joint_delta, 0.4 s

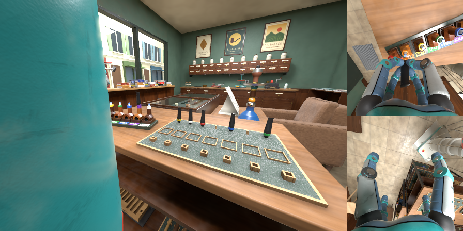R joints 90 83 -53 121 118 -105 -26, 341 -299 1128, 0 1 -100, 0 100 1, 126, tips 0 -73 123, 72 0 123, 0 72 123, -72 0 123. L joints 76 130 -101 68 -62 81 -75, 124 796 1022, 1 0 -100, 91 -41 1, 14, tips 0 13 122, 13 0 123, 0 -15 122, -14 0 123. Torso joints 425. Base. Head 58 16. Camera 126 80 1064, 50 82 -28, 85 -53 0

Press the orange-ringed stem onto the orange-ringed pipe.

L502497466512511468469486t500491495i486500492m500514493r515500492 B500500500
